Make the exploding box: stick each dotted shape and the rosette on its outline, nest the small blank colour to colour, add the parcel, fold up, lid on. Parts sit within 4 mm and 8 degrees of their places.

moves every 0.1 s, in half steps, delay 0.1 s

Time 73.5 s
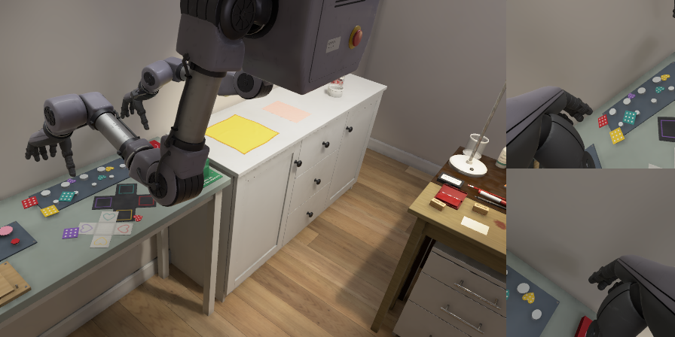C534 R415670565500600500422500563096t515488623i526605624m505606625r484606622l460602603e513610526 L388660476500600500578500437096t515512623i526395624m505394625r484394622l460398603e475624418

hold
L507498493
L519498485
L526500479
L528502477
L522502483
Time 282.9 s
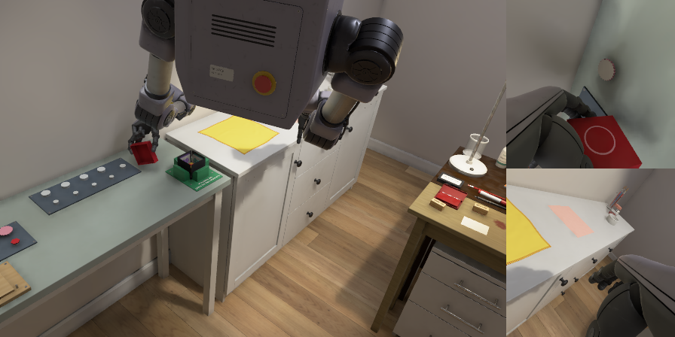C534 R569688600500600500536500593096t515488623i526605624m505606625r484606622l460602603e562627495 L422700564504560420583454469076t515497625i525406626m505406625r488458556l472461551e443635517

L514490471493522436500
L514492471497524435500
L516494470501526436500
L516496470507526437500
L516498470511524438500
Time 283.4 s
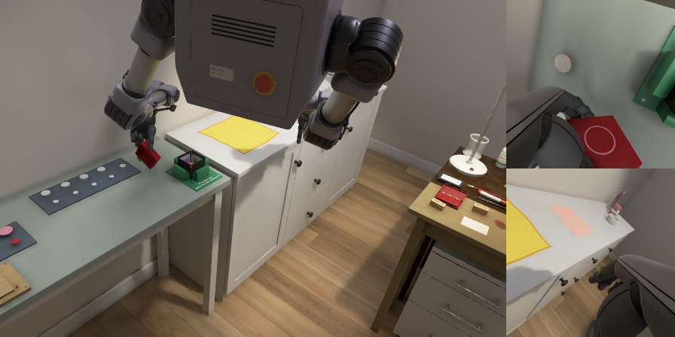C534 R568688600500600500536500593096t515488623i526605624m505606625r484606622l460602603e562627495 L426697556516551416538418457076t515497625i525406626m505406625r488458556l472461551e425632508

L516500467517524438500
L517504468521524440500
L517506465524524440500
L517510465529522443500
L516512464534520445500
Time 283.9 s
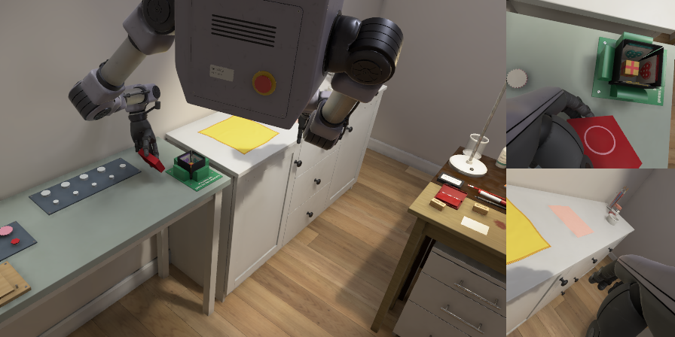C534 R569688600500600500536500593096t515488623i526605624m505606625r484606622l460602603e562627495 L431697549523553419487419443076t515497625i525406626m505406625r488458556l472461551e406622499

L517516463538518446500
L516520461542516448500
L516524458546512452500
L516530455549508455500
L516534458548504461500
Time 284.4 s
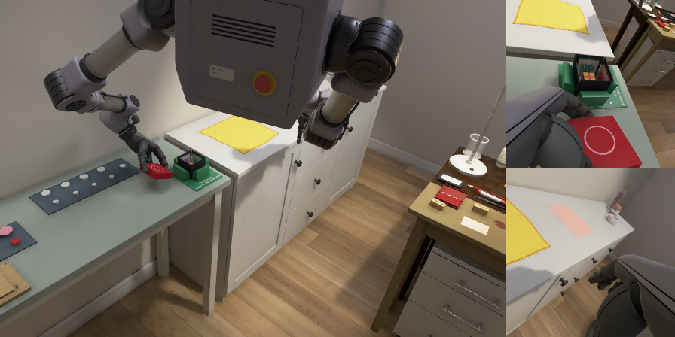C534 R569688600500600500536500593096t515488623i526605624m505606625r484606622l460602603e562627495 L437703538539566436443463427076t515497625i525406626m505406625r488458556l472461551e396612490

L515536460545502467500
L511530468537500475500
L508520479525498486500
L503510492
L500504497504500499500
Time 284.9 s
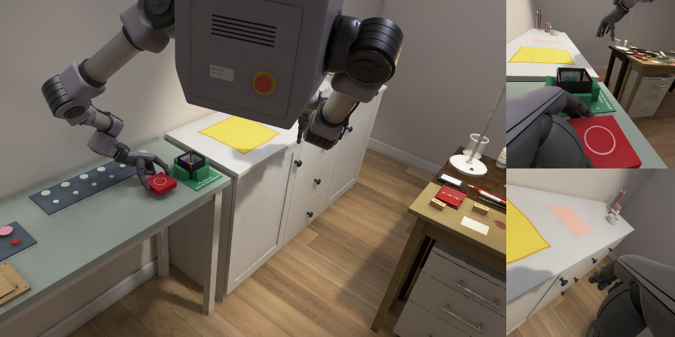C534 R569688600500600500536500593096t515488623i526605624m505606625r484606622l460602603e562627495 L440710531554572457438500422076t515497625i525406626m505406625r488458556l472461551e397614483

hold
L500500500
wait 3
L500500497
hold
hold
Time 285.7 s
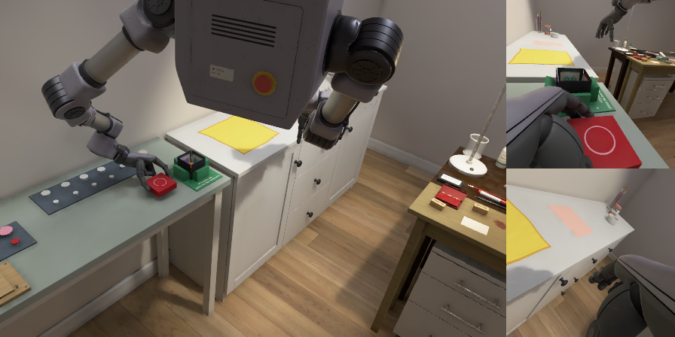C534 R569688600500600500536500593096t515488623i526605624m505606625r484606622l460602603e562627495 L440710531554573458438501422076t515497625i525406626m505406625r488458556l472461551e397614483

hold
L501510501
L500520500
L503522500
L500516500
L499512501
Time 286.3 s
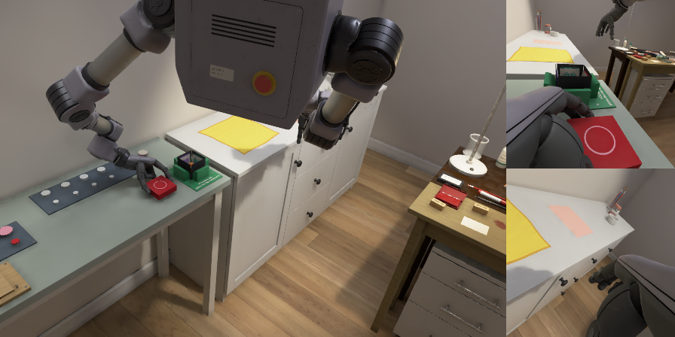C534 R569688600500600500536500593096t515488623i526605624m505606625r484606622l460602603e562627495 L440713531554573458438501422076t515497625i525406626m505406625r488458556l472461551e400617483

L500508500t500491500i500505500m500504500r500499500l500499500
Lt500497500i500502500m500501500
Lt501500500i500499500m500499500r500501500l500501500
Lt501500500m500498500r500501500l500501500
Li500498500
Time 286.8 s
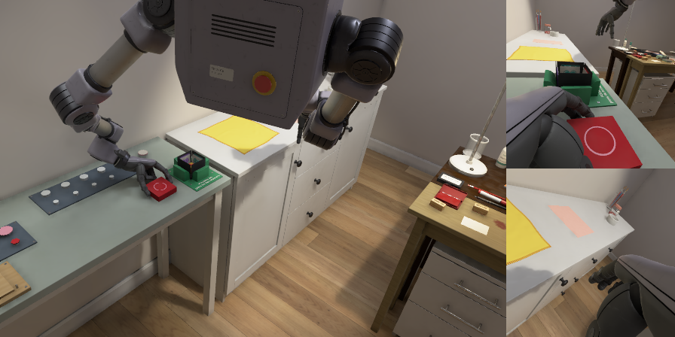C534 R568688600500600500536500593096t515488623i526605624m505606625r484606622l460602603e562627495 L440714531555573458438502422077t515499624i525406625m505406625r488457556l472460551e401618484

Lt499500500m500497500
Lt499502500i500497500m500495500
Lt499508500i501494500m500490501r500501503l500501502
Lt500510500i501493500m500488501r500501505l500501504
Lt501507500i500496500m500488501r500500506l500501505
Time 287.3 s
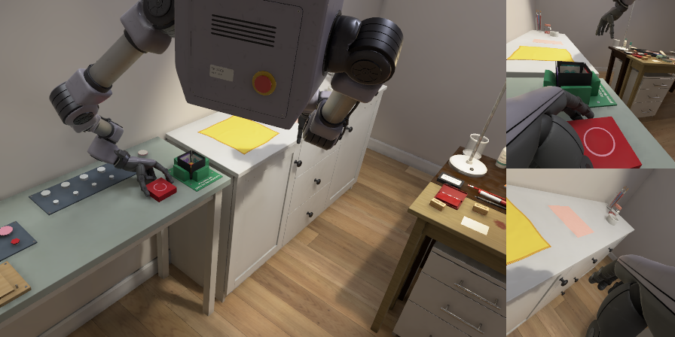C534 R568688600500600500536500593096t515488623i526605624m505606625r484606622l460602603e562627495 L440714531555573458438502422082t515501624i525403625m505405624r488458556l472461551e401618484

Lt501502500m500491500r500501506l500501505
Li500501500m500494499r500501505l500500505
L500502500l500500503
L500494500m500498499l500500502
L499484501m500501500
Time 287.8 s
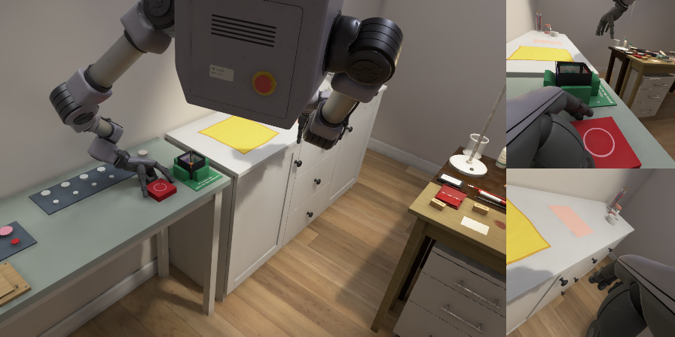C534 R569688600500600500536500593096t515488623i526605624m505606625r484606622l460602603e562627495 L440715531555573458438502422096t515509624i526398625m505392625r489460565l473462559e401618484

L493470504504500507500m500504500
L490460507509500513500m500506501
L485450511515500519500
L485448514517498522500m500503500
L487456512516498521500
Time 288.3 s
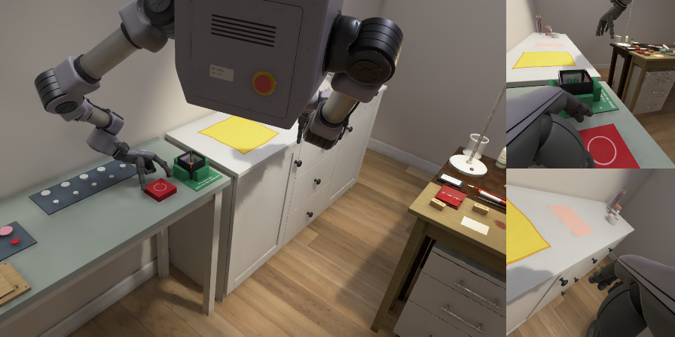C534 R569688600500600500536500593096t515488623i526605624m505606625r484606622l460602603e562627495 L438707532548579462438501422096t515508624i526398625m505396625r489460566l473462559e392608482

L490472507512500513500m500501500
L496488504507500507500
hold
L500500500500500500500
hold
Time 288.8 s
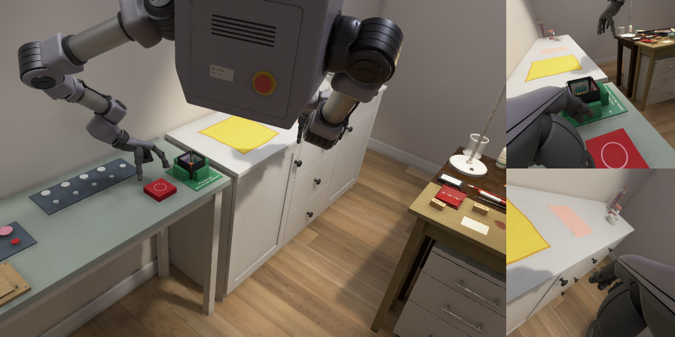C534 R569688600500600500536500593096t515488623i526605624m505606625r484606622l460602603e562627495 L436701535539587470438501422096t515508624i526398625m505398625r489460566l473462559e385596484

hold
hold
Lm500506500
Lt500502500i500499500m500529494
Lt500503499i500498500m500552473
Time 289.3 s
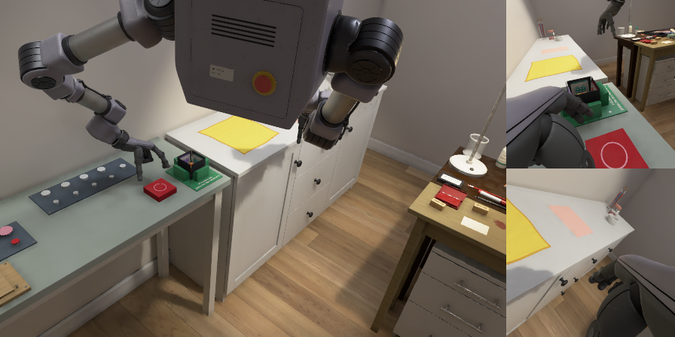C534 R569688600500600500536500593096t515488623i526605624m505606625r484606622l460602603e562627495 L436701535539587470438501422095t515508624i526398625m505399625r489460566l473462559e385596484

Lt500503499i500498499m500549456
Lm500528460
Lm500509477
Lt500501500
Lm500501494
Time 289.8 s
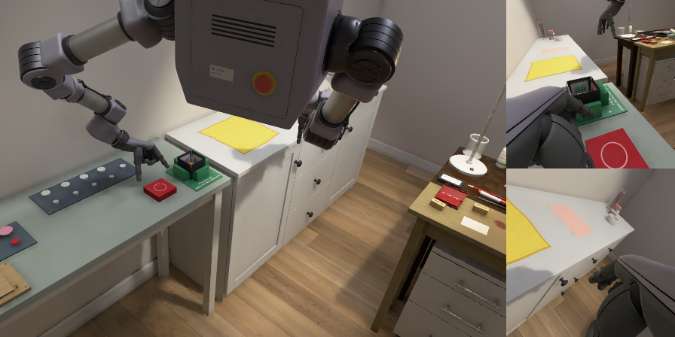C534 R569688600500600500536500593096t515488623i526605624m505606625r484606622l460602603e562627495 L436701535539587470438501422069t515512623i525400626m505456579r489460566l473462559e385596484

Lt500495501i500498499m500500496
L498500504500500506500t500491502i500502500
L498500510500500511500t500489501i500505499
L496500520500500521500t500489500i499506499
L495500527502498528500t500489500
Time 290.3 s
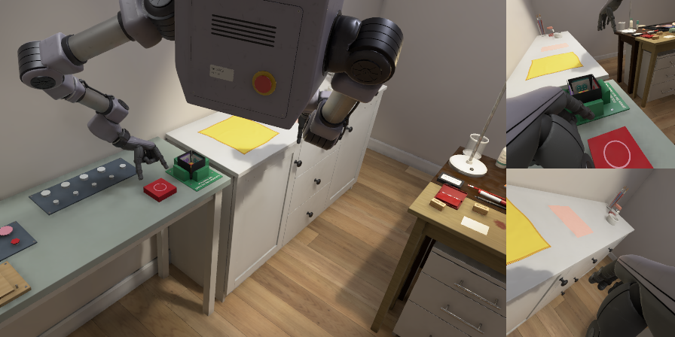C534 R569688600500600500536500593096t515488623i526605624m505606625r484606622l460602603e562627495 L435701536534589470438497422057t515502625i525405627m505456575r489460566l473462559e384596484

L496500534504496534500t500490500i500506499
L494502538505494538500t500495500i499508500
L492502542507492543500t500496500i499510500
L491504546509490549500t500497500i500505500
L489504550515486552500t500497500i500504500
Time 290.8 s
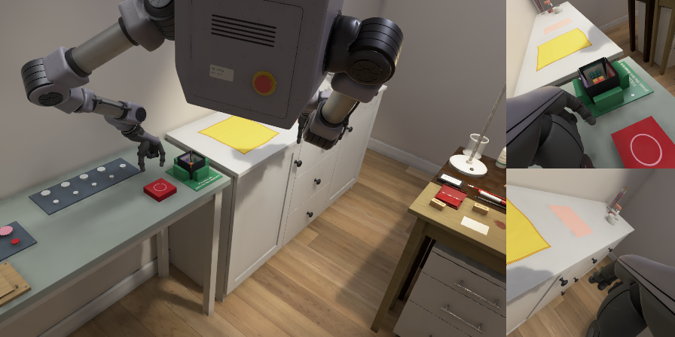C534 R569688600500600500536500593096t515488623i526605624m505606625r484606622l460602603e562627495 L432701545505596474445481419040t515491625i524417626m505456575r489460566l473462559e389603477

L489506550518486552500i500502500
L488508552520486552500t500498500
L488510552525486551500i500504500m500500499
L488510549528488548500t500502500i500501500
L487512548528492545500t500501500
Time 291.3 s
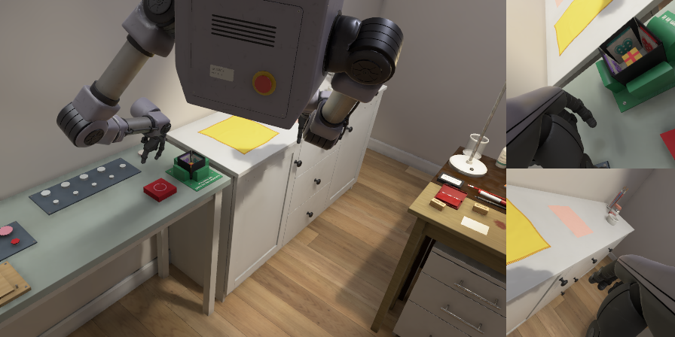C534 R569688600500600500536500593096t515488623i526605624m505606625r484606622l460602603e562627495 L428703559467594489466477409035t515488625i523421626m505456574r489460566l473462559e410625469

L487512548531494542500t500499500
L487514548532500538500i500499500m500500501
L485514546534504534500
L484516547534510531500
L485516549534514526500
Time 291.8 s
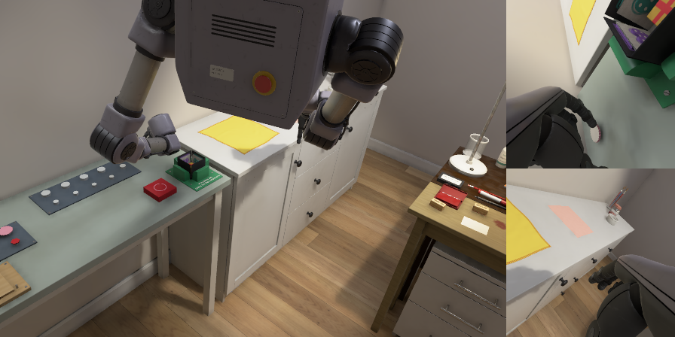C534 R569688600500600500536500593096t515488623i526605624m505606625r484606622l460602603e562627495 L423705572438578512473493404035t515488625i523420626m505456574r489460566l473462559e428635470

L482516546532518523500
L483514543528522518500
L486514532521520511500
L489510521513514505500
L494506511506508503500
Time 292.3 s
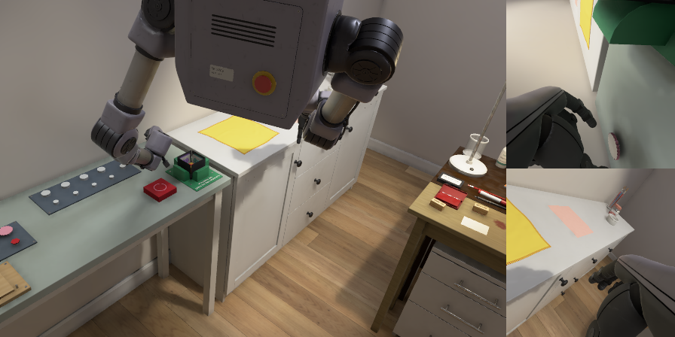C534 R568688600500600500536500593096t515488623i526605624m505606625r484606622l460602603e562627495 L419708583431561538459510409035t515488625i523420626m505456575r489460566l473462559e426635477

hold
hold
hold
L490512504501500499500
L484526509503498497500
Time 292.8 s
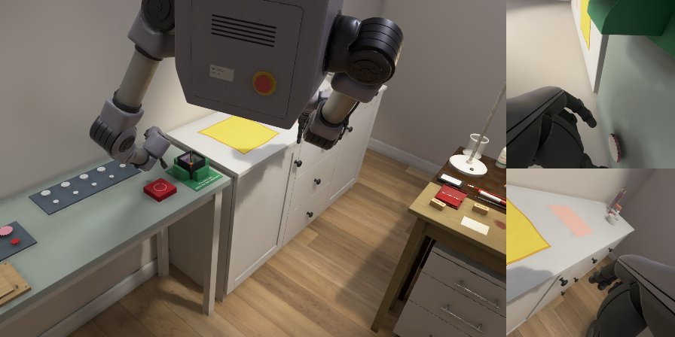C534 R569688600500600500536500593096t515488623i526605624m505606625r484606622l460602603e562627495 L419708584431560541457511411035t515488625i523420626m505456575r489460566l473462559e425635479

L481530512
L484528509
L488520505
L494514503500500500500
hold
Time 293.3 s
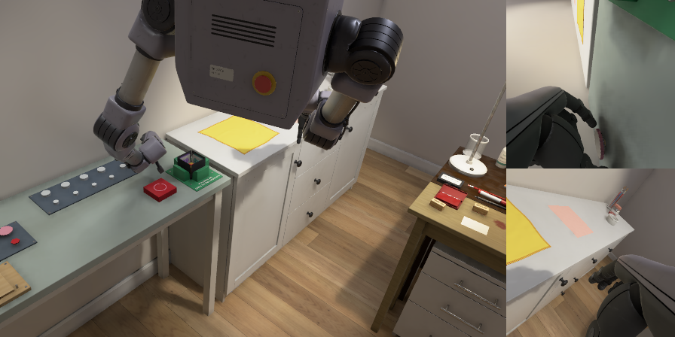C534 R569688600500600500536500593096t515488623i526605624m505606625r484606622l460602603e562627495 L415715586432560541457512410035t515488625i523420626m505456575r489460566l473462559e425635485

hold
hold
Lt501499500i500502500
Lt501496500i500505500
hold
Lt501496500i500505500
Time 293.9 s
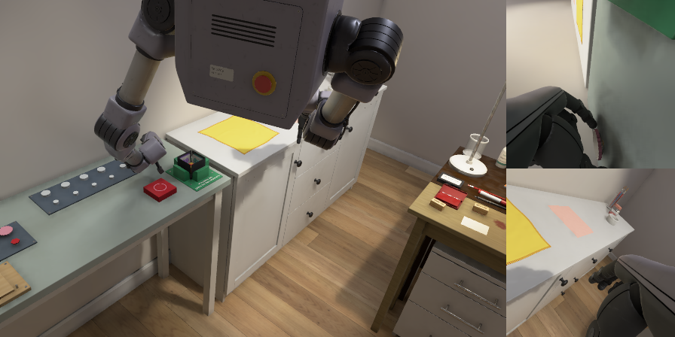C534 R569688600500600500536500593096t515488623i526605624m505606625r484606622l460602603e562627495 L415715587431560541457512410034t514487624i523422626m505456575r489460566l473462559e425635486

Lt501496500i500505500
Lt501496500i500505500
Lt501496500i500505500
Lt501495500i500505500
Lt500495500i499505500
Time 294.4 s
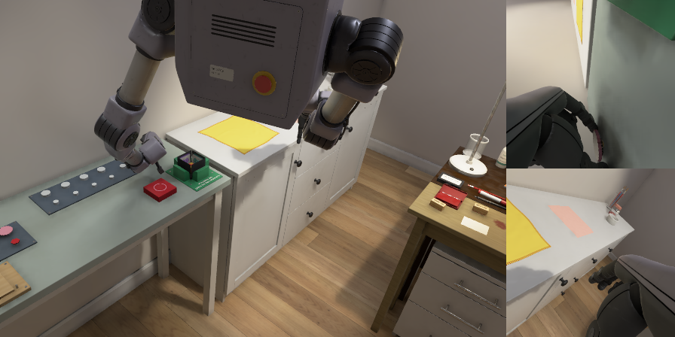C534 R569688600500600500536500593096t515488623i526605624m505606625r484606622l460602603e562627495 L415715586431560541457512410024t515482625i523430626m505456575r489460566l473462559e426635486

Lt500495500i499506500
Lt501497499i500504499m500500499
Lt501495499i500506498m500500497r500499498l500500498
Lr500500497
Lt501493499i500506499m500500497l500500497
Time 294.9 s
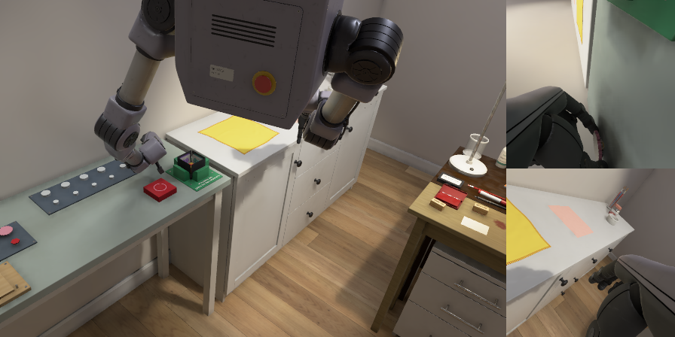C534 R569688600500600500536500593096t515488623i526605624m505606625r484606622l460602603e562627495 L415715587432560541457513410021t515481624i522433626m505456573r489460565l473462559e426635486

Lm500500497r500500497
Lm500500497l500499498
Lr500499498
L500498500
L500490500
L500482500
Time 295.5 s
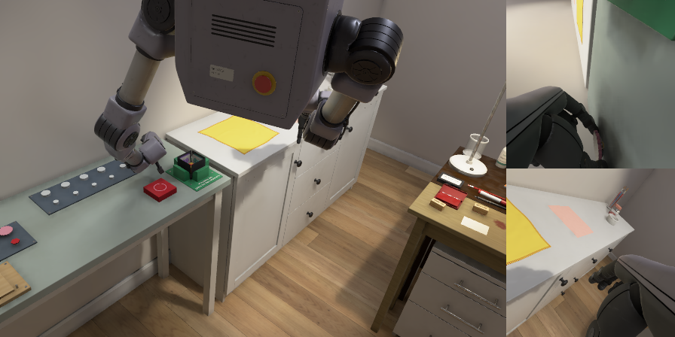C534 R569688600500600500536500593096t515488623i526605624m505606625r484606622l460602603e562627495 L415715587432560541457513410021t515480624i522432626m505456569r489459561l473462555e425635486

L501482499499494499500
L504486496497486497500
L510484491493476493500
L513478488488466490500
L516474482481458482500
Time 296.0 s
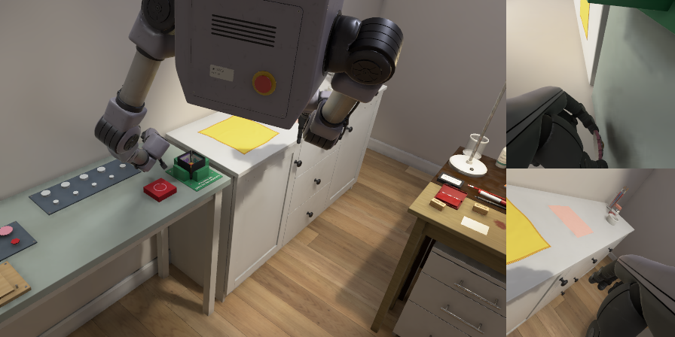C534 R569688600500600500536500593096t515488623i526605624m505606625r484606622l460602603e562627495 L415711585430563534466512407021t515480624i522432626m505456569r489459561l473462555e427636483

L518476481475456479500
L516480479471458475500
L515482481467462470500t501493499i500507498m500500499l500500499
L515484481468468465500
L512486481468472459500r500500499
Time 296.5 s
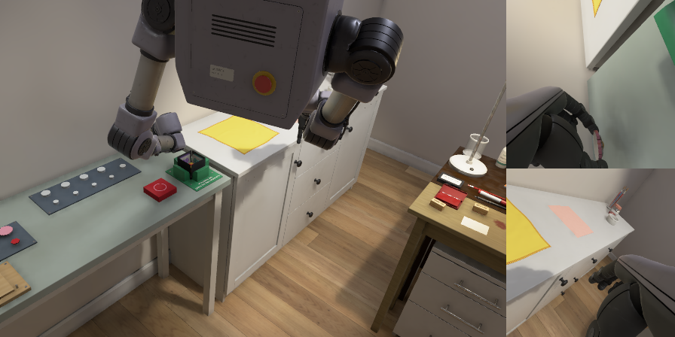C534 R569688600500600500536500593096t515488623i526605624m505606625r484606622l460602603e562627495 L420707579440580494501493400021t515480624i522433626m505456569r489459561l473461555e435639482

L511488479468478453500m500500499
L509492481471482451500
L509496478474486445500
L508500476479490441500
L505504476486494437500
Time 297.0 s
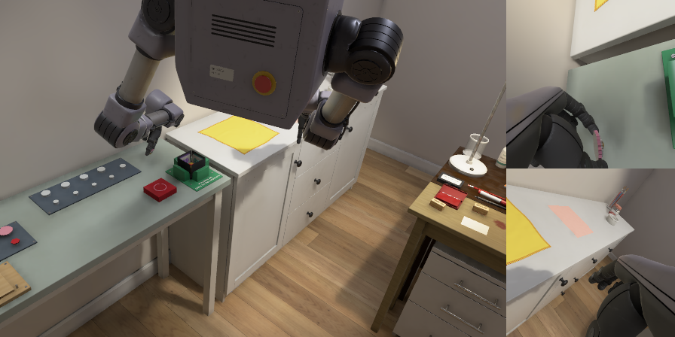C534 R569688600500600500536500593096t515488623i526605624m505606625r484606622l460602603e562627495 L424705573474590466510468406021t515480624i522433626m505456567r488459560l473462555e423634489

L505506476493496436500
L505510476500498435500
L507512475506498435500
L504516475513498437500
L504518475518498440500
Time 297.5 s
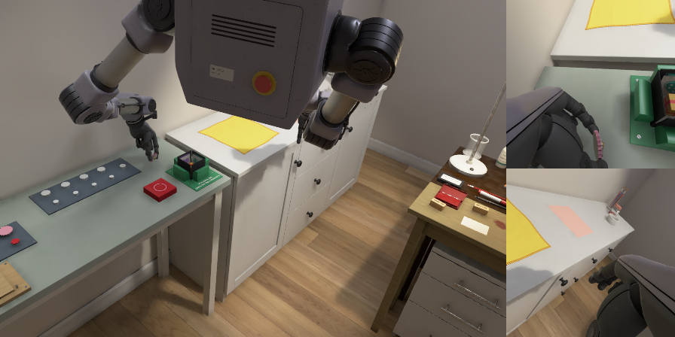C534 R569688600500600500536500593096t515488623i526605624m505606625r484606622l460602603e562627495 L429707566529586459489460409021t515480624i522433626m505456567r488459560l473462555e402620490

L502520476521496446500
L501518480522494453500
L501516486519494464500
L502510493515494475500
hold
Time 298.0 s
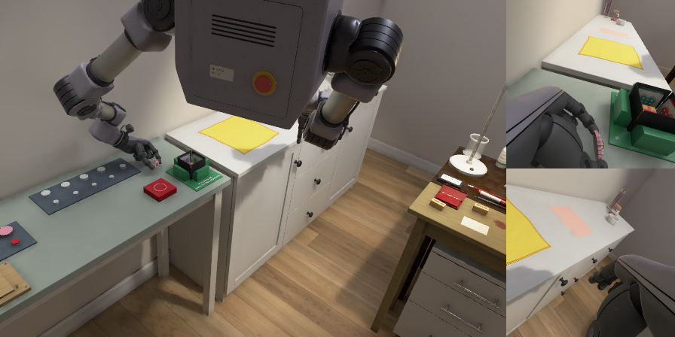C534 R569688600500600500536500593096t515488623i526605624m505606625r484606622l460602603e562627495 L431711560565571473478483404021t515480624i522433626m505456567r488459560l473462555e400617493

hold
hold
L497510500500500500500
L499518499
L500518500
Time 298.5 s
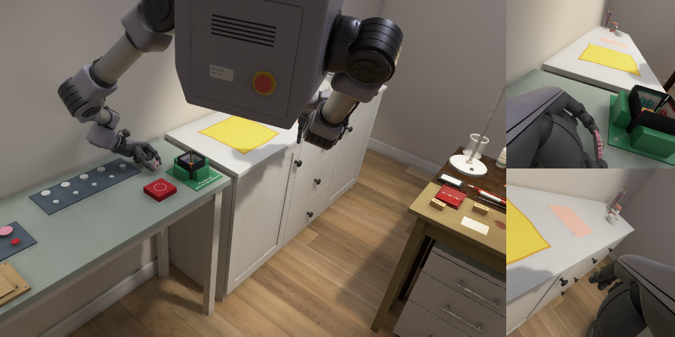C534 R568688600500600500536500593096t515488623i526605624m505606625r484606622l460602603e562627495 L431713560569568476479488403021t514480624i522433626m505456567r488459560l473462555e402618494

L500510500
L496504501500500500500
L493502501
L491504502501500504500
L491504502502500509500
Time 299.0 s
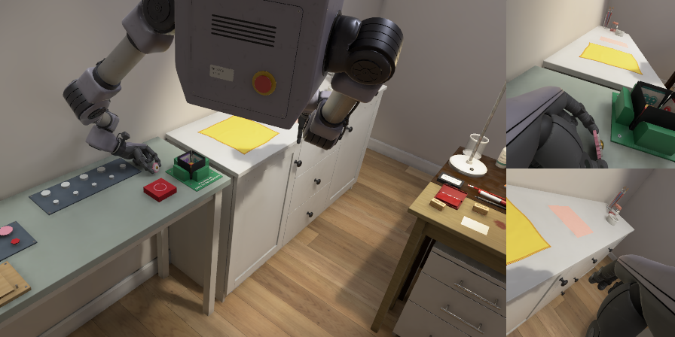C534 R569688600500600500536500593096t515488623i526605624m505606625r484606622l460602603e562627495 L431715561569568477479488403021t515480624i522433626m505456567r488459560l473462555e404620496

L493504501504500513500
L494504500506500516500
L496502501506500519500
L496502501506500519500
L497502503505500514500
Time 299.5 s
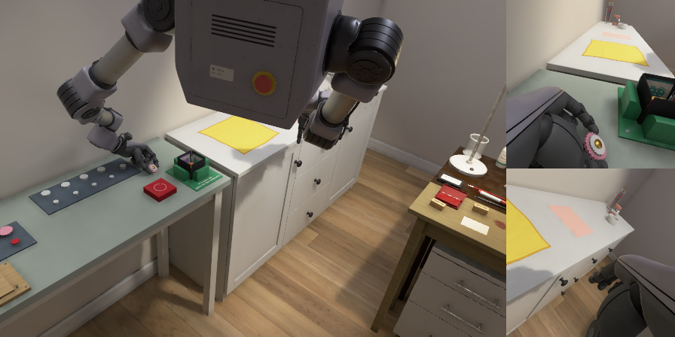C534 R569688600500600500536500593096t515488623i526605624m505606625r484606622l460602603e562627495 L429716561561577479480489403021t515480624i522433626m505456567r488459560l473462555e402619493

L499504501504500510500
L500502500503500506500
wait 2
L500502500
hold
L500494500
